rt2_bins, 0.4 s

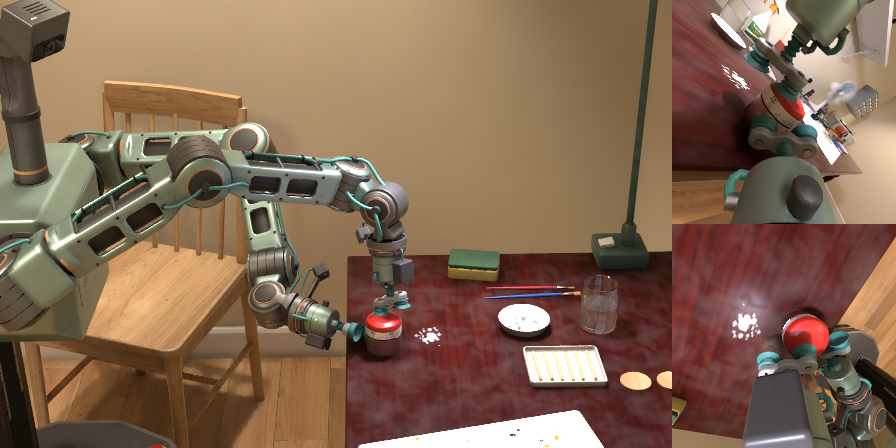R 685 -148 54, 5 -24 -97, -74 -66 12, 0. L 636 -181 30, 87 -48 -2, -39 -73 56, 0. Camera 639 -1799 1094, -2 88 -46, 100 1 -3

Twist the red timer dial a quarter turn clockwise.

0 134 123 128 128 129 70 255 128 128 128 128 128 128 255
